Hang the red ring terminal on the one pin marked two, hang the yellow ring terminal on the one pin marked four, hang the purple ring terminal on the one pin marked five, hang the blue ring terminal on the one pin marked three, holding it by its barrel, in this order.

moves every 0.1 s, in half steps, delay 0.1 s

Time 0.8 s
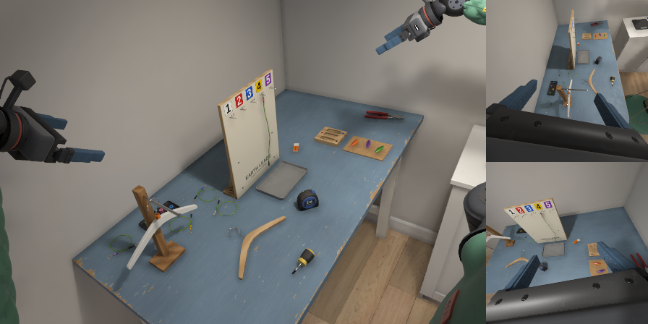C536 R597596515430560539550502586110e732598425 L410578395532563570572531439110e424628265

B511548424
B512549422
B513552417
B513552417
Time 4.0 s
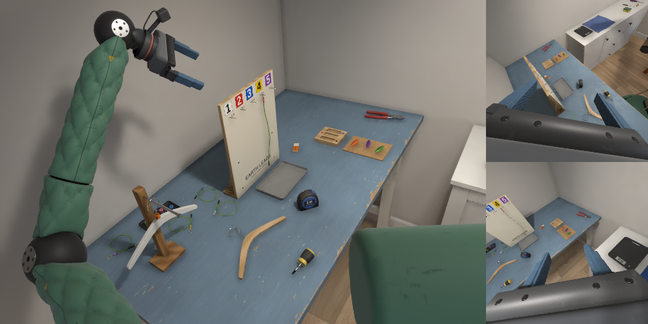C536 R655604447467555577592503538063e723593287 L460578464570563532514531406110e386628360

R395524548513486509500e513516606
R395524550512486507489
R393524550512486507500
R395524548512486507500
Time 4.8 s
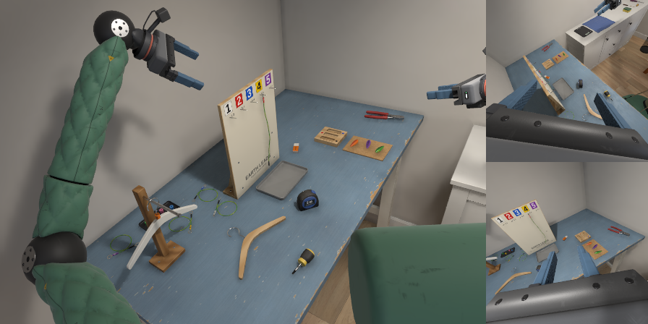C536 R609616470446538575582504557040e726606337 L460578464570563532514531406110e386628360

R404522544509490504500
R413518537507490504500
R414514537507490502500
R413516537507490502500e443640632
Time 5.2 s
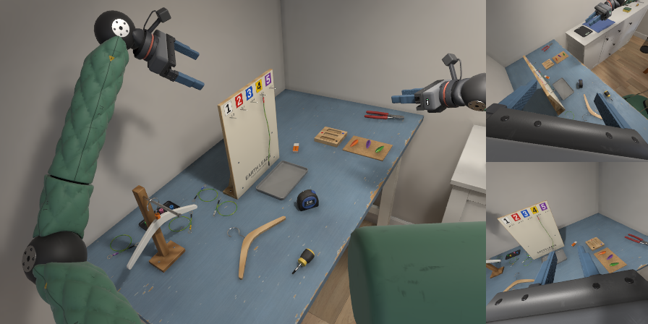C536 R591621479440533572577503563040e721630363 L460578464570563532514531406110e386628360

R409518538505490503500
R403516542505490503500
R398520543507488502500
R394520546507488502500
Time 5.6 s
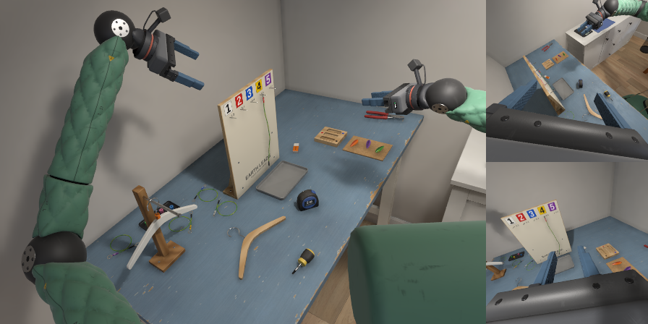C536 R571626489433529568572502569040e706654387 L460578464570563532514531406110e385628360

R394518546505490503500e401584598
R396516544504490501500e396566593
R396516544504490501500e396556585
R394516546502490501500
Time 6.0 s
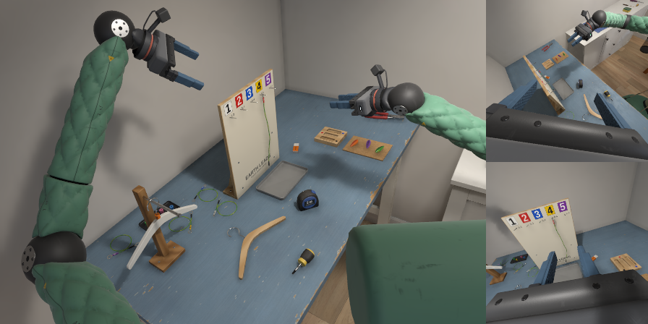C536 R552629498429527564567501574040e692665401 L460578464570563532514531406110e385628360

R394516546502490501500
R394516546502490501500
R396516546502492499500
R397514547502492499500
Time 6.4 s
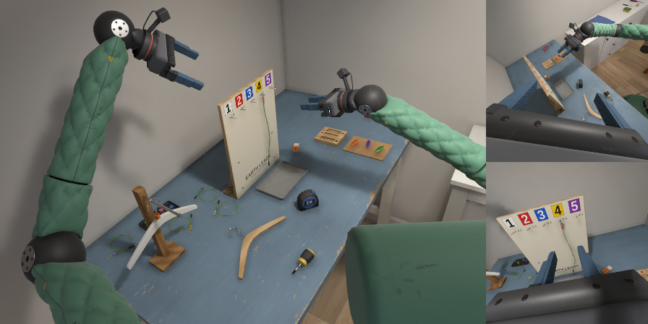C536 R528634510423526559561500579040e666676418 L460578464570563532514531406110e385628360

R400512546500494500500
R410508544
R421506539e411502540
R440500532e431500528
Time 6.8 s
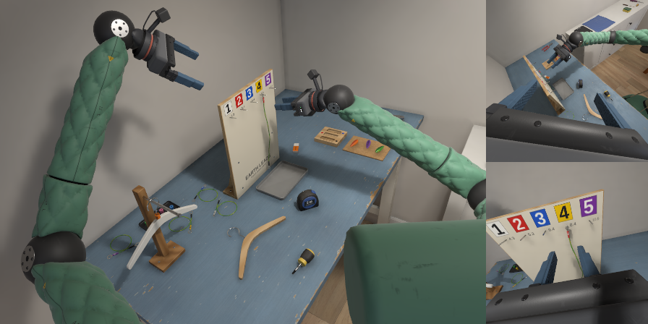C536 R511637519422526556558500581040e651678426 L460578464570563532514531406110e385627360

R459498525502500499500
R480494511
hold
R501496498
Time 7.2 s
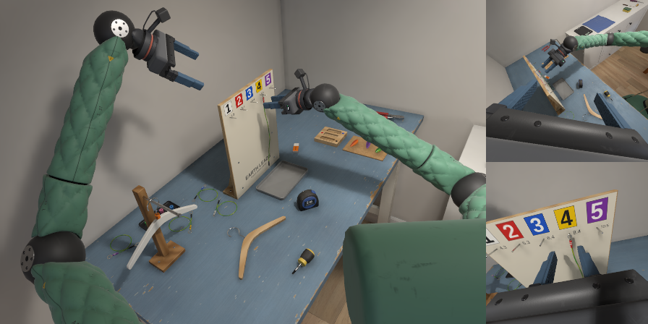C536 R503637523422526556558499581040e642677430 L460578464570563532514532406110e385627360

hold
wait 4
R498494494
hold
hold
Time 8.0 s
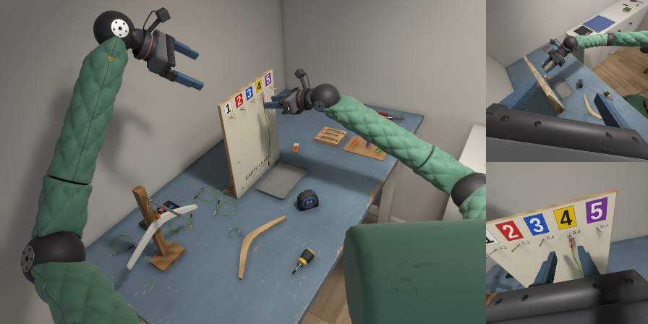C536 R503637523422526556558500581040e642677430 L460578464570563532514531406110e385627360

R499496496
hold
R499496498500500500482
R493498512
R485502529500502500478
R477502531
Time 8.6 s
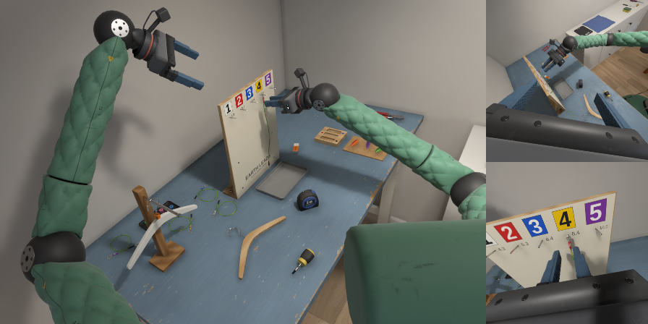C536 R503637525422526556558500581018e641677430 L460578464570563532514532406110e385627360

R477500523
R486496508
R494494500
hold
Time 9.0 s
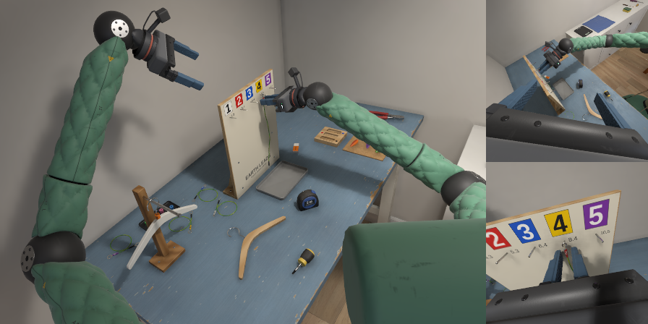C536 R499638530422526557559500581018e636677432 L460579464570563532514531406110e385627360

R499494496500500500482
hold
hold
hold
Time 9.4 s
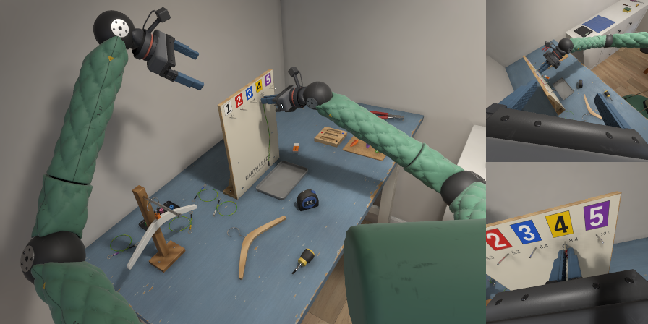C536 R499637530422526557559500581005e635676432 L460578464570563532514532406110e385627360

hold
hold
R508494490
R518492483
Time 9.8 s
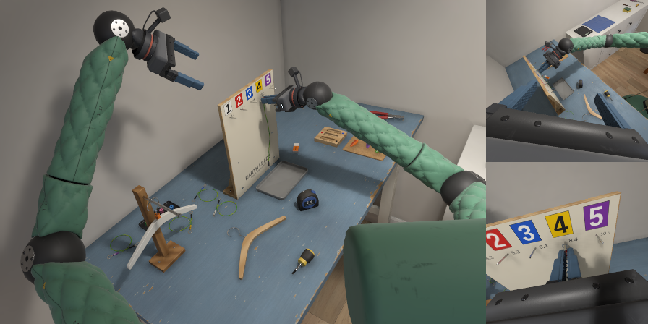C536 R499637530422526557559500581004e635676432 L460578464570563532514531406110e385627360

R526490479
R524490473
R510492458
R489494441
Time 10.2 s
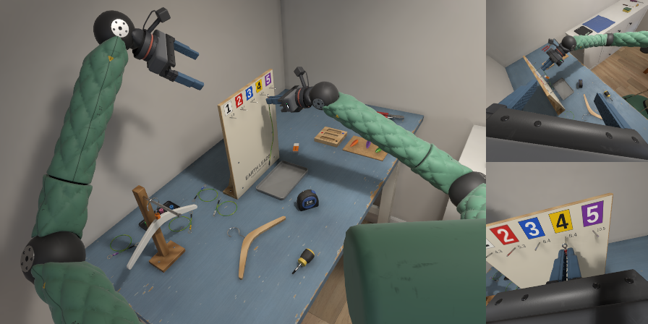C536 R504636525422526557559500581004e640677431 L460578464570563532514532406110e385627360

R461496423
R443496416
R439496417
R444496426
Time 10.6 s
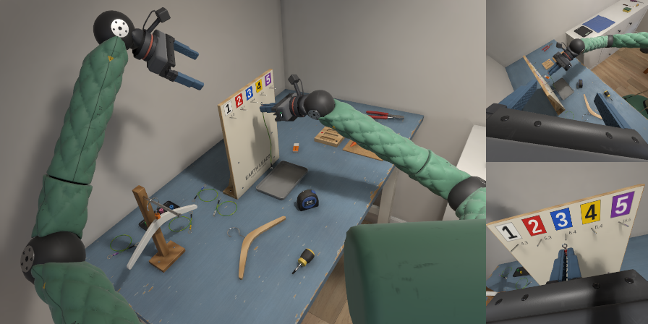C536 R496636510422526557559500581004e639680430 L460578464570563532514531406110e385627360

R454498452e463512508
R464500480e465506509
R481500497e475504507
Re484506502
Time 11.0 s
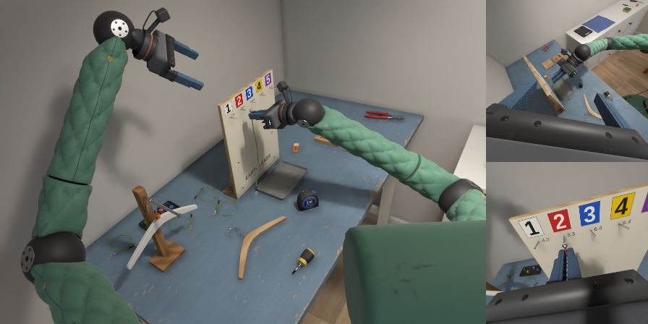C536 R487636503422526557559500581004e633682431 L460578464570563532514531406110e386627360

hold
hold
hold
hold
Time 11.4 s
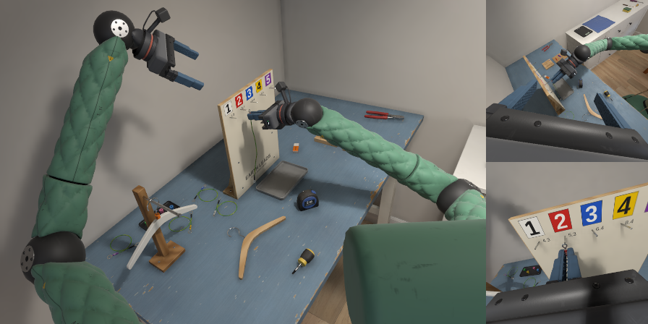C536 R487636503422526557559500581004e632683431 L460578464570563532514532406110e385627360

hold
hold
hold
hold
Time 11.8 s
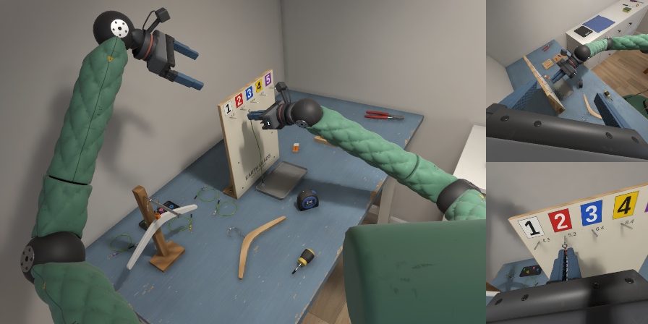C536 R487637503422526557559500581004e632683431 L460578464570563532514531406110e385627360

hold
hold
hold
hold
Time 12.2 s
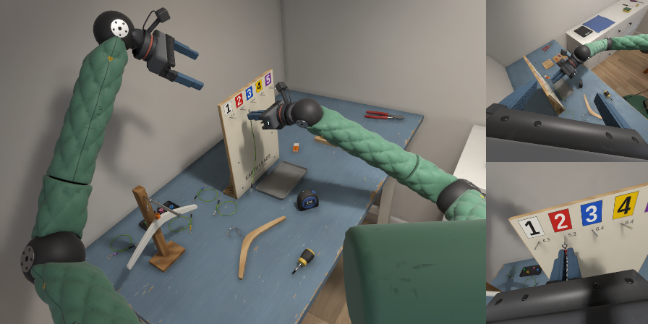C536 R487637503422526557559500581004e632683431 L460578464570563532514531406110e385627360

R499496498
R496496501
R493496504
R491496504
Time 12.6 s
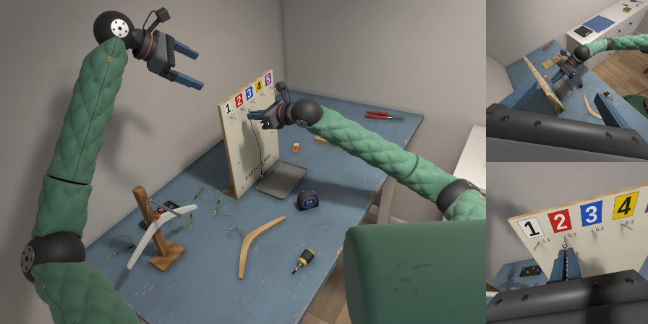C536 R486637503422526557559500581004e632683431 L460578464570563532514532406110e385627360

R489498505
R489498505
R489498505
R489498505
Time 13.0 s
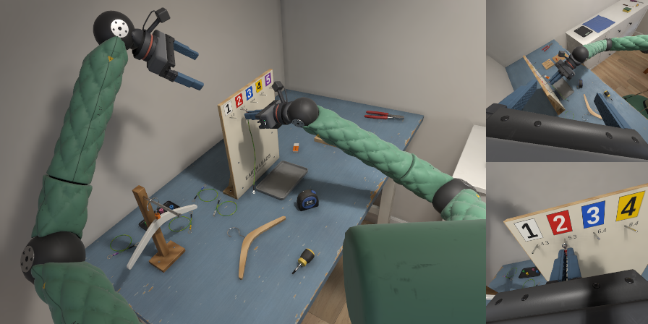C536 R484637505422526557559500581004e629682432 L460578464570563532514531406110e385627360

R489498505
R489498505
R491498504
R494498502
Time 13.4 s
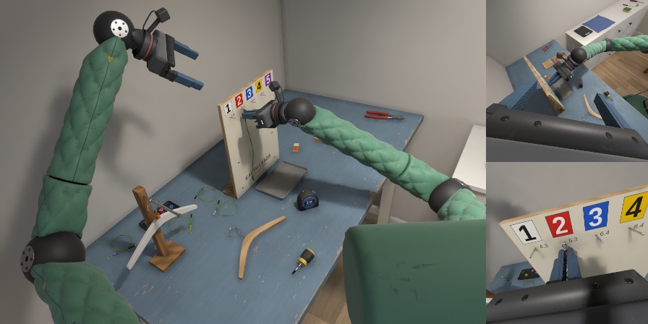C536 R481637507422526557559500581004e627682433 L460578464570563532514531406110e385627360

hold
hold
hold
hold
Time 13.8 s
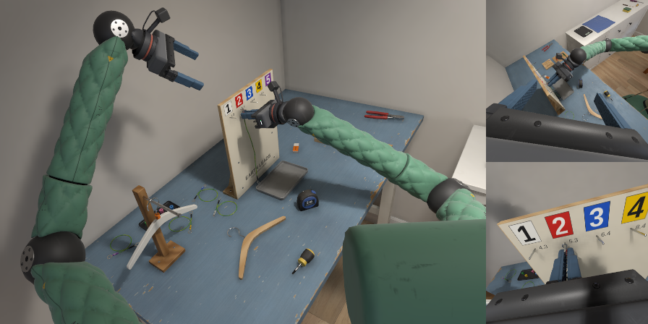C536 R481637507422526557559500581004e626683433 L460578464570563532514532406110e385627360

hold
hold
hold
hold
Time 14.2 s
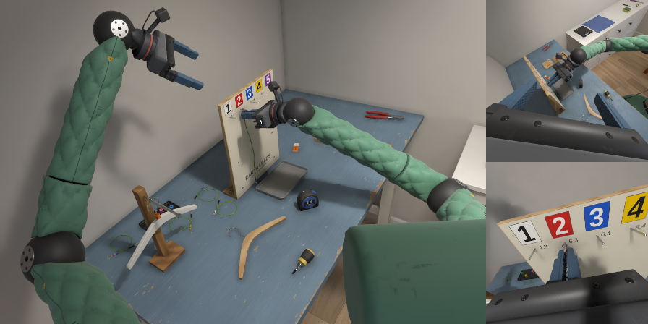C536 R481637507422526557559500581004e626683433 L460578464570563532514531406110e385627360

hold
hold
hold
hold
